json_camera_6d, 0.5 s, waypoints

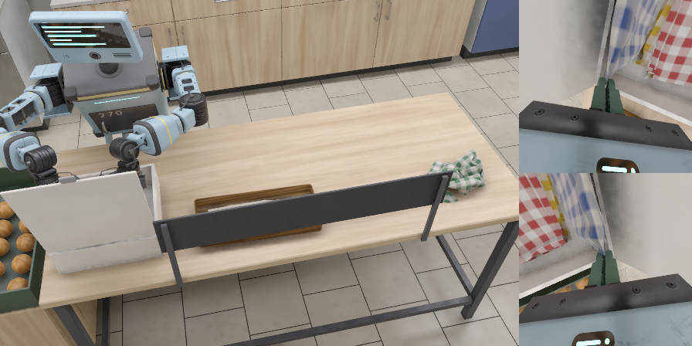R -630 151 1541, 13 93 36, 16 34 -93, 3. L -393 122 1578, 11 93 36, -15 -34 93, 3. Base. Camera 1386, -3 -70 -71
{"right": {"position": [-0.630, 0.151, 1.541], "rotation": [0.979, -0.174, 0.106, 0.160, 0.336, -0.928], "gripper": 0.003}, "left": {"position": [-0.393, 0.122, 1.578], "rotation": [-0.982, 0.157, -0.106, -0.154, -0.341, 0.927], "gripper": 0.003}, "base": [0.000, 0.000, 0.000]}

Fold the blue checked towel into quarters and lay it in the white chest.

{"right": {"position": [-0.634, 0.146, 1.557], "rotation": [0.980, -0.168, 0.106, 0.161, 0.358, -0.920], "gripper": 0.000}, "left": {"position": [-0.394, 0.116, 1.594], "rotation": [-0.981, 0.161, -0.107, -0.160, -0.365, 0.917], "gripper": 0.005}, "base": [0.000, 0.000, 0.000]}
